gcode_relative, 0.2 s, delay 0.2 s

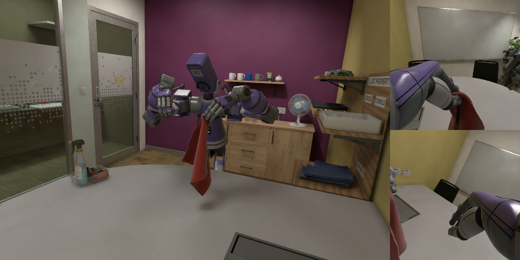R 661 -108 438, 33 22 -92, 94 5 35, 3, tips 15 38 125, 21 56 125, 4 56 126, -13 56 121. L 661 68 443, 19 -64 -75, -95 8 -31, 0, tips 15 -38 125, 22 -52 126, 4 -51 127, -12 -47 122. Base. Camera 1701 204 617, -96 -17 -22, -19 98 4

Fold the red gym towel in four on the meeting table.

T1 G91 G1 X0.0 Y0.0 Z0.0 A0.0 B0.0 C0.0 S3.1
